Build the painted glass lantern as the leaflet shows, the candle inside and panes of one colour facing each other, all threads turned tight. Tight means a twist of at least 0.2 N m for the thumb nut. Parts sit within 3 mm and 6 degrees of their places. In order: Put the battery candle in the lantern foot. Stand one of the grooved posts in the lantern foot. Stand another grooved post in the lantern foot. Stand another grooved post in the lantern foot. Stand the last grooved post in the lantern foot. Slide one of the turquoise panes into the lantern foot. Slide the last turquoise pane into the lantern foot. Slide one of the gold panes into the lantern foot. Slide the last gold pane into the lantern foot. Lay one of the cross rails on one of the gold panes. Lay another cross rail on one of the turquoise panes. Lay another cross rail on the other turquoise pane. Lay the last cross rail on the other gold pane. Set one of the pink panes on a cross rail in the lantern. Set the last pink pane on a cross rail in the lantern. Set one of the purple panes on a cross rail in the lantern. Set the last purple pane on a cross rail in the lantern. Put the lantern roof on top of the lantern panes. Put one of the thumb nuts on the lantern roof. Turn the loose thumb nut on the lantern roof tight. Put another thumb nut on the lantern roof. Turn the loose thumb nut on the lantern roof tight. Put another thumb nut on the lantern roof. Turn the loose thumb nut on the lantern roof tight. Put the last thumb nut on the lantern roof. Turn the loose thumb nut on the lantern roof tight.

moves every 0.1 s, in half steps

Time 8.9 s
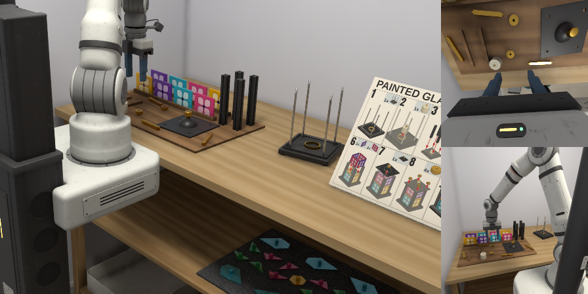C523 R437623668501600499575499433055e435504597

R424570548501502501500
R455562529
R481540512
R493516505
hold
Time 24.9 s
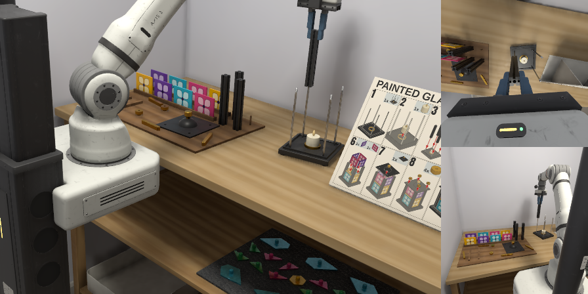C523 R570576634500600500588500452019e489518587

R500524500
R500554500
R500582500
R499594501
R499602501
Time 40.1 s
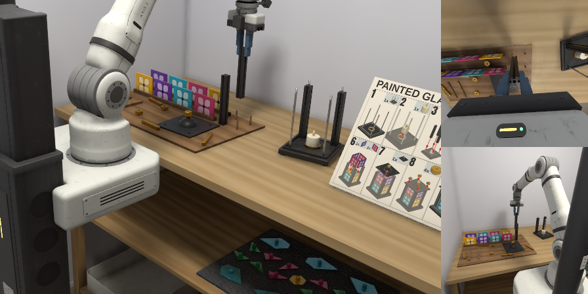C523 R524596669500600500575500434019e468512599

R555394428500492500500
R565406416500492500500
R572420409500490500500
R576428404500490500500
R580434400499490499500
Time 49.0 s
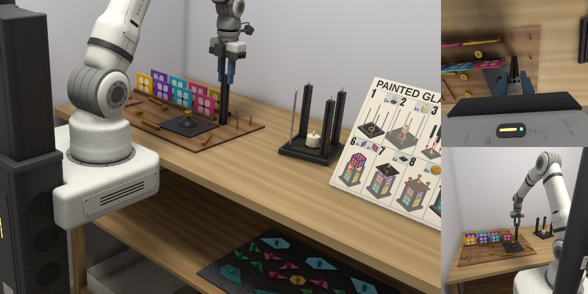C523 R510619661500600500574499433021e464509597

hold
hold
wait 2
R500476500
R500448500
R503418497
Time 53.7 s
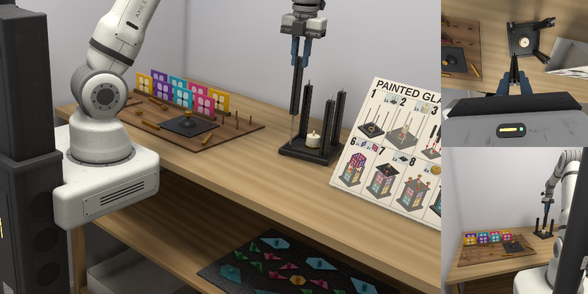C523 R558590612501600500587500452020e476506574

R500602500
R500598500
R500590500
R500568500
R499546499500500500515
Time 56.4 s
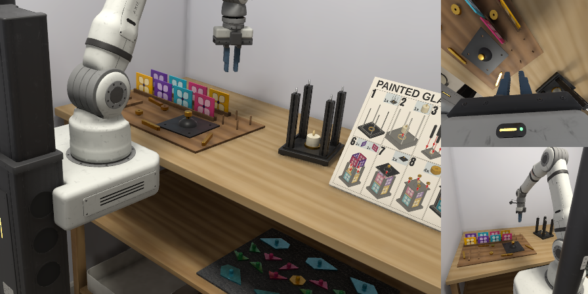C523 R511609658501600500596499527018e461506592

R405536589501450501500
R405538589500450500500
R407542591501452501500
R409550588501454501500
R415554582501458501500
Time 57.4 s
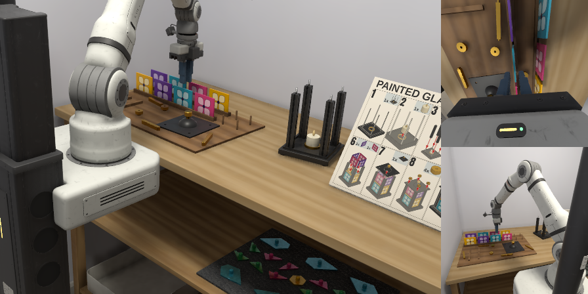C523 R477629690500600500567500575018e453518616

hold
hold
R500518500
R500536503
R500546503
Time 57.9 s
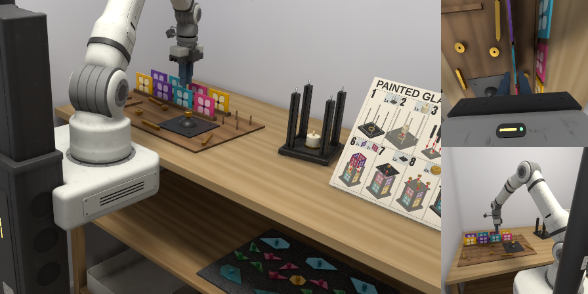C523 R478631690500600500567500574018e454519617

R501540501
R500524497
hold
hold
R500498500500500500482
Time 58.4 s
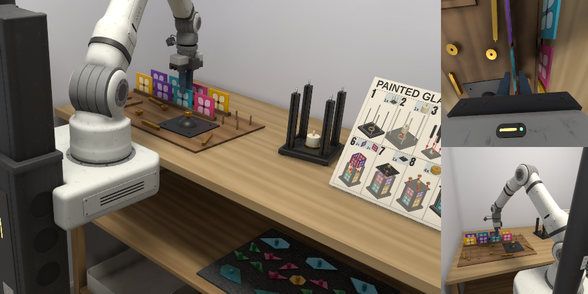C523 R478638690500600500567500574018e455521620

hold
hold
hold
hold
hold
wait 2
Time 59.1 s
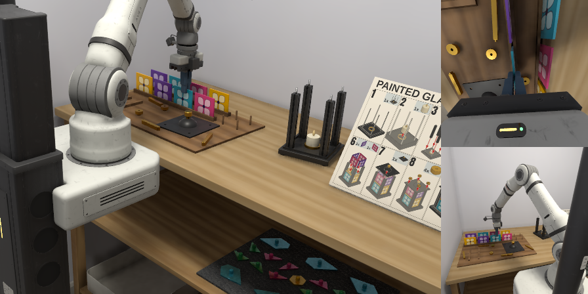C523 R478638690500600500567500574003e455521620

R500472500
R500442500
R500400500
R503378497
R510360498500496500500
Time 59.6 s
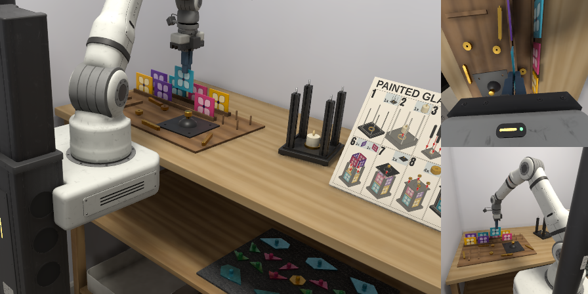C523 R478621690500600500567500574003e452515613

R515358495500494500500
R529360494500492500500
R543366491500494500500
R572386487500494500500
R598414481499494499500
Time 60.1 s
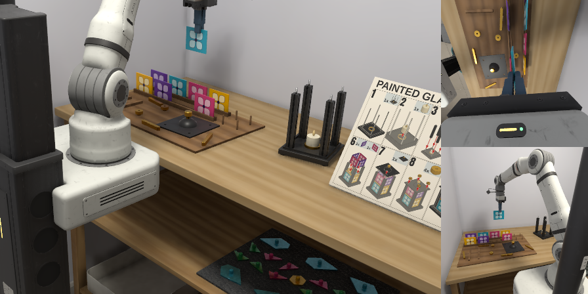C523 R490585688500600501562499578003e453509603

R620452472497492500500
R631482463500492500500
R635496450500494500500
R632496438501494499500
R625498430499494499500
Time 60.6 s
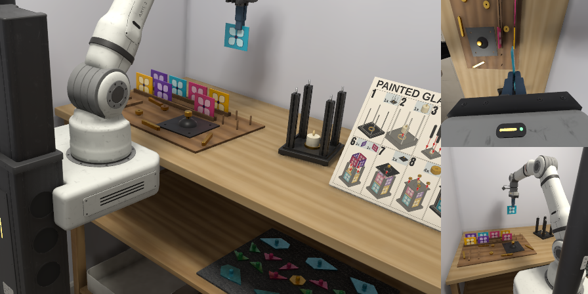C523 R522580676500600500557500582003e466512601

R624498426499494499500
R621498421500494500500
R619496419501494499500
R618496415501492499500
R616496414499492499500
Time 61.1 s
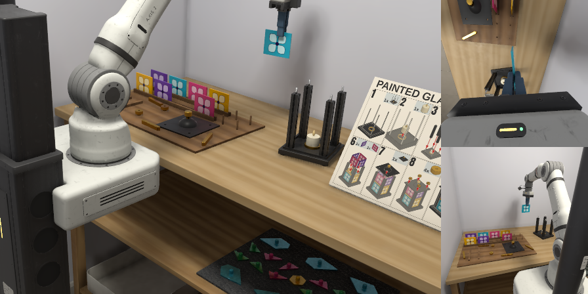C523 R549580657500600501553500585003e479515595

R615502412499494499500
R613506414499494499500
R613512414500494500500
R609520418
R585534436501498499500
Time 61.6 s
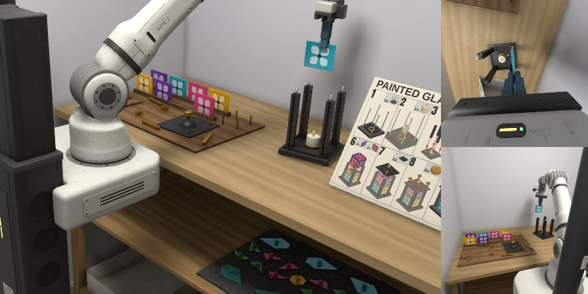C523 R580583633499600500549500587003e496525590

R555540458500498497500
R525526482
R508510494
R500500500
hold
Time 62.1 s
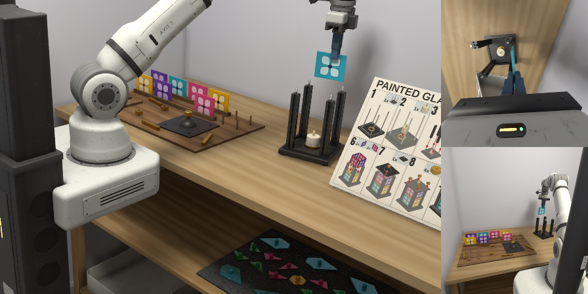C523 R585588629500600500548500588003e501528588

hold
R497504494
R491510489
R489518485
R492524488
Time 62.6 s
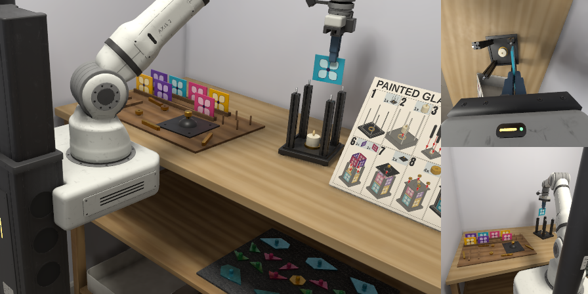C523 R584590627500600500548500588003e500526587

R497524492
R498520496
R499518499
R499518499
R500512500
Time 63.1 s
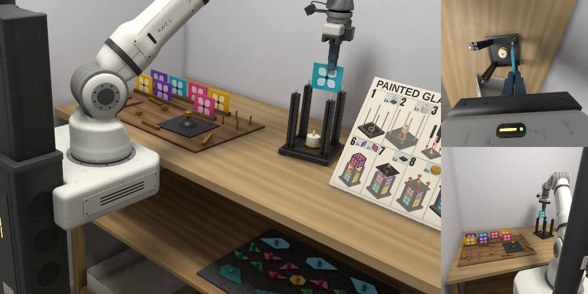C523 R583596627500600500548500588003e499526587

hold
hold
hold
R500524500
R500552500
R500580500
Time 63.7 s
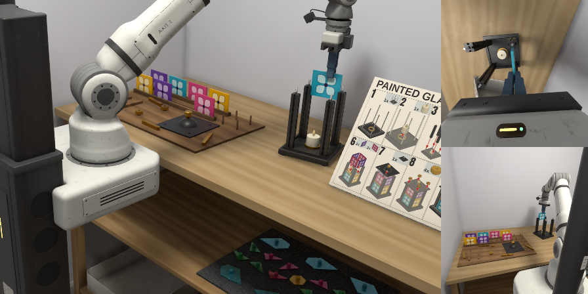C523 R583603627500600500548500588003e500527587

R500592500
R499600499
R500600500
R500596500
R500590500
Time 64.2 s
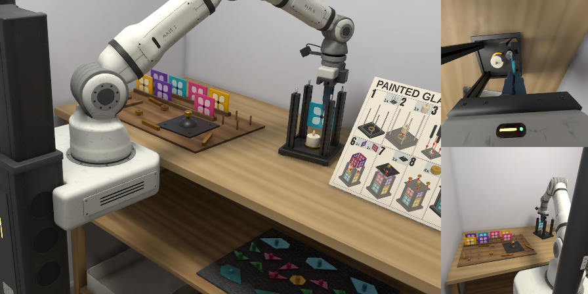C523 R583627627500600500548500588003e505532589

R499568499
R500542500500500500513
R500518500
R500506500
hold
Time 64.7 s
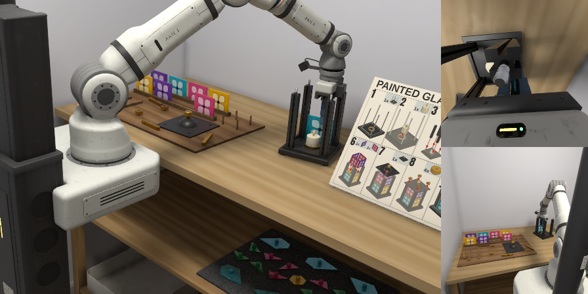C523 R583636627500600500548500588016e507536591

hold
hold
R500466500
R499430499
R499388499
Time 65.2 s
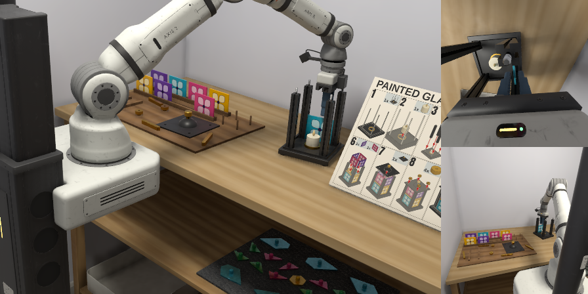C523 R583627627500600500548500588016e505534590

R497372500
R497372503
R489390509
R460424532
R429456557500502500503
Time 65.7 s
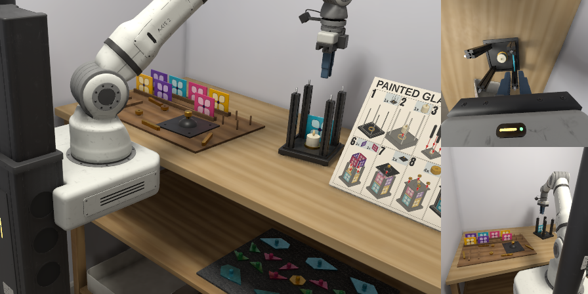C523 R581601629500600500548500588016e498525588

R402482578500506500500
R391498587500508500500
R388510590500508503500
R388516590500506503500
R388518590501506501500
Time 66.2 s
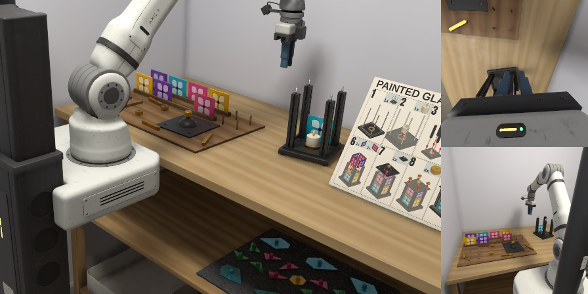C523 R552601653500600500553500585019e484517595

R388520590500508500500
R388522590500508500500
R390524589500508500500
R391524587501506501500
R390526589501506501500
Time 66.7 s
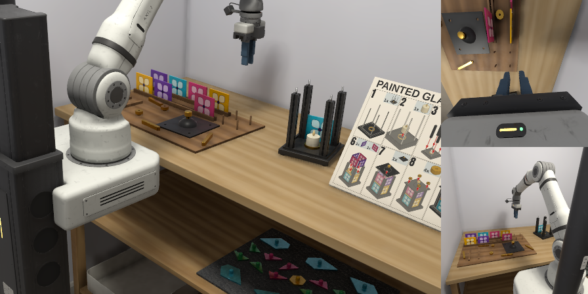C523 R524607676500600500558500581019e472516604

R391528590501506501500
R390528589500508500500
R390528589500508500500
R390532589501508501500
R392534589501506501500
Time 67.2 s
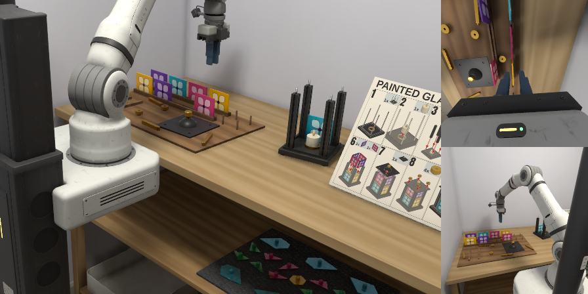C523 R499614697501600500563500578019e462522617

R394538587501506501500
R392542586500506500500
R398548583500506500500
R421550563
R448546542501502501500
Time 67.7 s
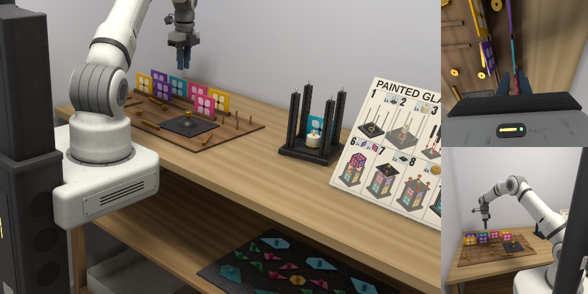C523 R474625717501600499567500575019e452534632

R477528520
hold
R500500500
hold
hold
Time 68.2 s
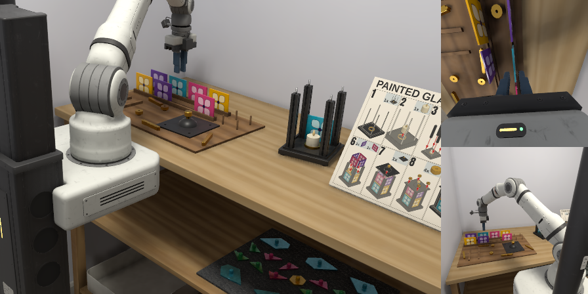C523 R471629720500600500567500574019e451537635

R500518500
R501536499
R501546499
R500540500
R500524500
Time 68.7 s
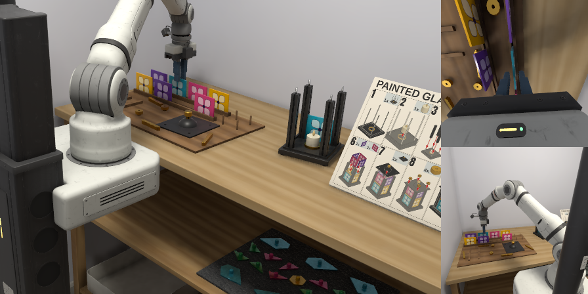C523 R471637720500600500567500574019e452540636

hold
hold
R500498500500502500481
hold
R500500500
hold
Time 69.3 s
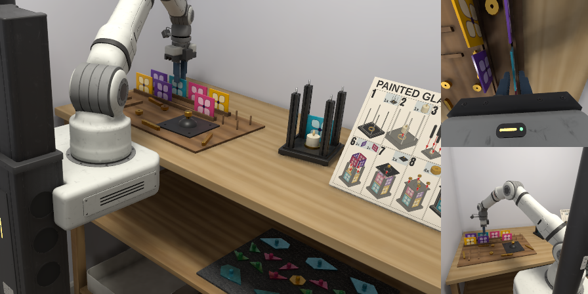C523 R471638720500600500568500574019e452540637

hold
hold
hold
hold
hold
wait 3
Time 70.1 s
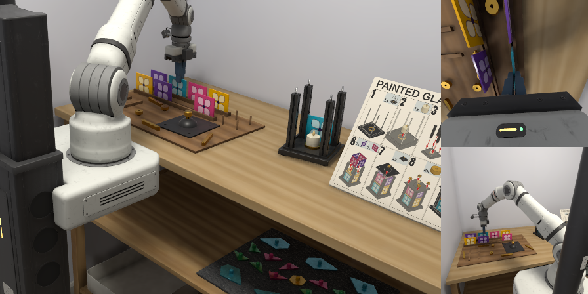C523 R471638720500600500567500574003e452540637

R499474499
R499442499
R501402499500498500500
R503380497
R506366497500498500500
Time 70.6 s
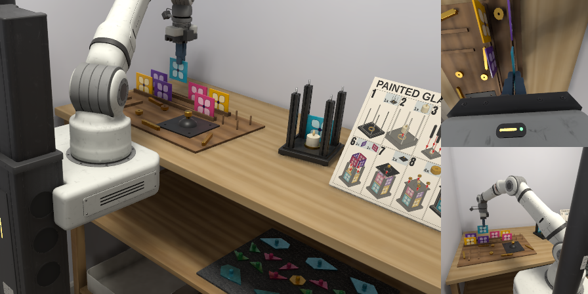C523 R471618720500600500567500574003e451534633

R507360493500496500500
R515360489500494500500
R522362485500494500500
R533368479500496500500
R544374470500496500500
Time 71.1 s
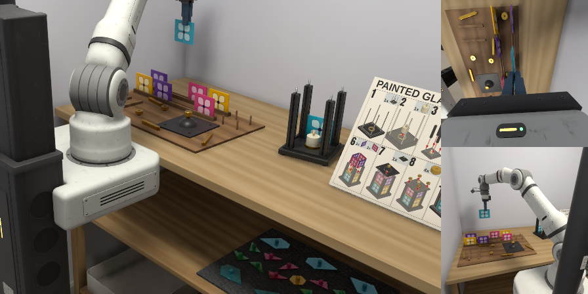C523 R477584716500600501564499577003e452527626

R567396456500494500500
R589424443500494500500
R606464431500494500500
R609492421
R608506411499496499500
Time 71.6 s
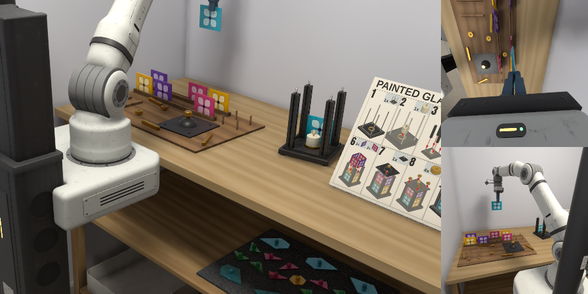C523 R500571700500600501560500580003e460520616

R603508404499494499500
R599508400
R596508398500496500500
R593508395500494500500
R588508391499494499500
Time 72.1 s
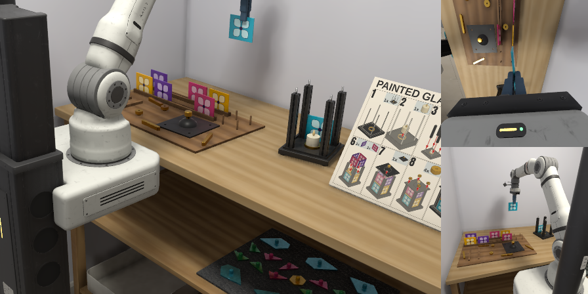C523 R525574674500600501556500583003e467512601

R585508391499494499500
R584508390
R585508388500496500500
R584510387500494500500
R582510388499494499500
